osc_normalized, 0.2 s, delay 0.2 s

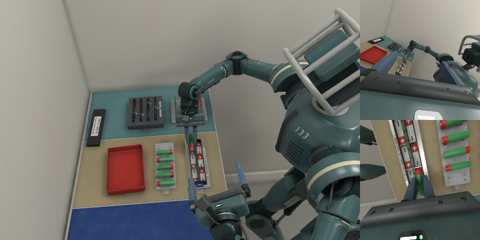R 427 -217 912, 0 30 -95, 100 0 0, 17. L 397 235 1263, 3 -100 -7, -95 -5 32, 110. Base. Camera 479 796 1996, -1 -72 -69, -100 6 -5

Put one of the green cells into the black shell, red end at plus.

[0.004, 0.013, -0.043, 0.014, -0.001, 0.002, 0.78, 0.000, 0.000, 0.000, 0.000, 0.000, 0.000, -1.00, 0.000, 0.000, 0.000]
